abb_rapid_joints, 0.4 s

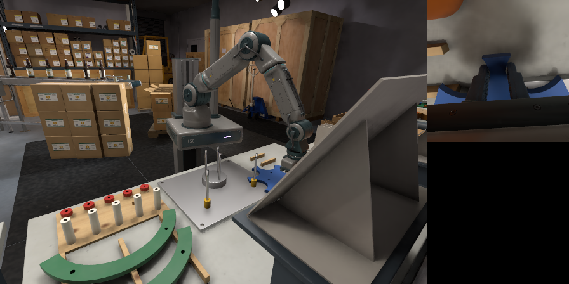R joints -25 51 -2 96 6 32 4, 560 221 24, 1 4 -100, 24 -97 -4, 25. Torso joints 563. Base. Camera 1098 -338 470, -86 36 -36, 38 93 2
MoveAbsJ [-24.5,50.8,-2.0,96.1,6.4,31.9,4.0], vmax, fine, tool0;
g_MoveTo 24.6;
Set_torso [562.5];
Set_base [0.0,0.0,0.0];

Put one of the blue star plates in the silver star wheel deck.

MoveAbsJ [-25.0,45.1,-2.8,96.9,6.5,36.7,5.6], vmax, fine, tool0;
g_MoveTo 0.2;
Set_base [-0.1,0.0,0.0];
